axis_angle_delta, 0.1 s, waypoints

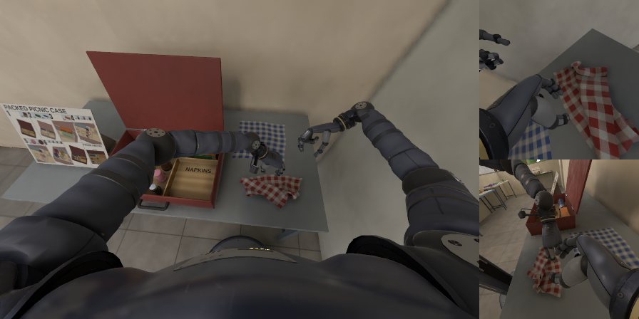R 470 -301 202, -62 36 -70, 51 86 0, 40, tips 15 20 125, 23 74 125, 7 74 125, -10 40 66, -22 39 59. L 450 -164 70, 0 0 -100, 14 99 0, 42, tips 15 -18 124, 24 -76 125, 6 -76 125, -10 -40 66, -22 -39 60. Base. Head -3 58. Camera 119 -4 727, 53 -3 -85, -5 -100 0

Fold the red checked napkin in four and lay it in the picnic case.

right position: 0.0 -0.1 0.0; rotation: 0.05 -0.49 0.87 0.1; gripper: 4.0; thumb: 0.0 0.0 0.0; index: 0.0 0.0 0.0; middle: -0.1 0.0 0.0; ring: 0.0 0.0 0.0; little: 0.0 0.0 0.0
left position: 0.4 -2.5 -2.5; rotation: -0.03 -0.14 -0.99 0.7; gripper: 4.2; thumb: 0.0 -0.1 0.0; index: 0.0 -0.1 0.0; middle: 0.0 0.1 0.0; ring: 0.0 0.0 0.0; little: 0.0 0.0 0.0
base: 0.0 0.0 0.0
head: 0.0 -0.1
